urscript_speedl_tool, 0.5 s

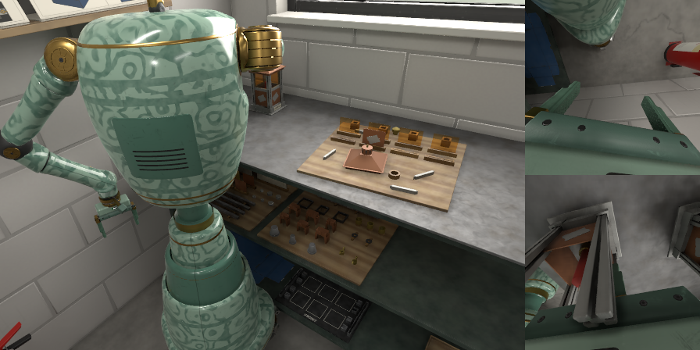R -160 533 1398, 22 96 -17, 61 0 79, 1. L -581 851 1006, -1 100 1, -83 0 -55, 110. Base. Camera 1497, -3 54 84, 100 6 0

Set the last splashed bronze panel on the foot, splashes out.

speedl(in_tool([-0.006, 0.001, -0.023, 0.00, 0.00, 0.00]), a=5) # right
rq_move(205) # right
speedl(in_tool([0.000, 0.000, 0.000, 0.00, 0.00, 0.00]), a=5) # left
rq_move(0) # left
set_base([0.000, 0.000, 0.000])
